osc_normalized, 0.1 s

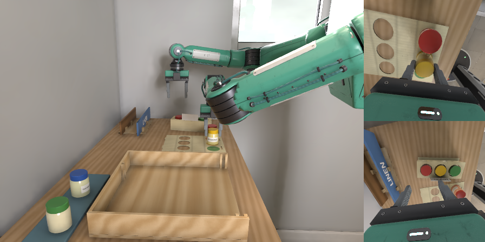R 724 -352 174, -1 -1 -100, -97 -25 1, 73. L 516 -195 51, 0 0 -100, -97 -24 0, 47. Base. Camera 353 816 390, 27 -92 -27, -96 -29 1

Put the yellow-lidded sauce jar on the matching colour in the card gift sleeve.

[0.000, 0.000, 0.000, 0.000, 0.000, 0.000, -0.33, 0.002, 0.000, -0.007, 0.000, 0.000, 0.000, -0.36, 0.000, 0.000, 0.000]
